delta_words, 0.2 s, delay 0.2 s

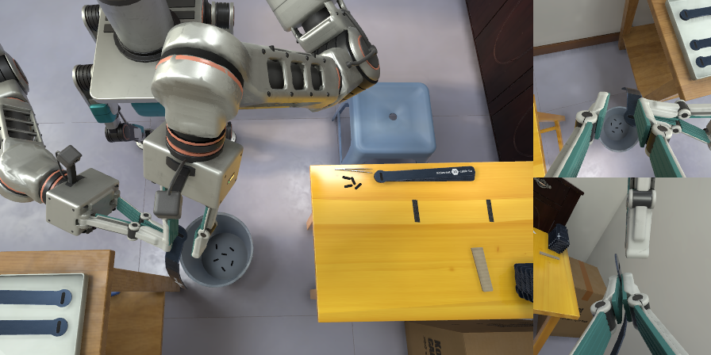R -162 593 82, 91 0 -41, -29 -71 -64, 2. L -119 542 76, -21 86 -47, -91 0 41, 34. Camera 1478, 0 96 29, 100 0 0

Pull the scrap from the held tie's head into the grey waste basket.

R right 0 tipaway 0 close 1 L right 2 down 15 away 5
